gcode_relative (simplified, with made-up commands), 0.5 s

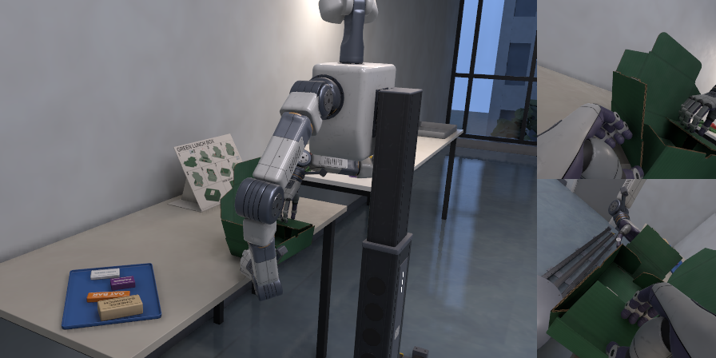R 288 -99 876, 1 4 -100, 0 100 4, 37, tips 21 20 124, 20 72 125, 4 73 125, -12 74 122, -27 77 109. L 229 174 832, 14 -94 -31, -94 -3 -33, 39, tips 15 -19 124, 21 -73 125, 4 -74 125, -12 -75 122, -27 -77 109. Base. Camera -541 1512 1509, 48 -84 -26, -86 -50 3

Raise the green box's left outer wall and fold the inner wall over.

T1 G91 G1 X0.0 Y0.0 Z0.0 A0.0 B0.0 C0.0 S37.6
T2 G91 G1 X27.8 Y-5.3 Z14.2 A5.9 B-17.8 C-12.2 S40.2
T2 M100 (index) 0.5 -1.1 -0.3
